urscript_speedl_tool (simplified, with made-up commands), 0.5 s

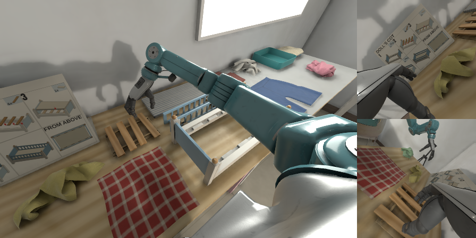R -147 396 438, 0 100 0, -80 0 -60, 66, tips 15 6 124, 21 87 126, 4 89 125. L -474 383 47, 0 100 0, 58 0 -81, 96, tips 15 12 123, 21 -106 124, 4 -106 125. Base. Head -35 46. Camera 1303, 0 72 70, 100 0 0

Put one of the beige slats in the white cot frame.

right: speedl(in_tool([-0.025, -0.016, 0.077, -0.01, 0.01, -0.02]), a=5)
right: rq_move(152)
right: set_thumb([0.002, 0.033, -0.002])
right: set_index([0.000, -0.025, -0.002])
right: set_middle([0.000, -0.015, -0.002])
left: speedl(in_tool([0.000, 0.000, 0.000, 0.00, 0.00, 0.00]), a=5)
left: rq_move(0)
left: set_thumb([0.000, 0.000, 0.000])
left: set_index([0.000, 0.000, 0.000])
left: set_middle([0.000, 0.000, 0.000])
set_base([0.000, 0.000, 0.000])
set_head([0.00, 0.00])
